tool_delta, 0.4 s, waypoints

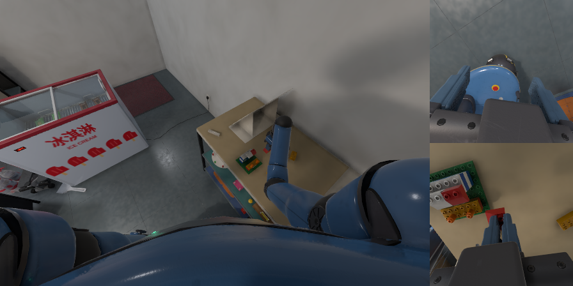R 330 749 454, 0 100 -1, 85 0 53, 9. L -460 1080 -31, 0 100 0, 6 0 100, 94. Base. Camera 1732, 0 84 54, 100 0 0

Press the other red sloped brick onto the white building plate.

R515455490499499439491 L500500500 B500500500
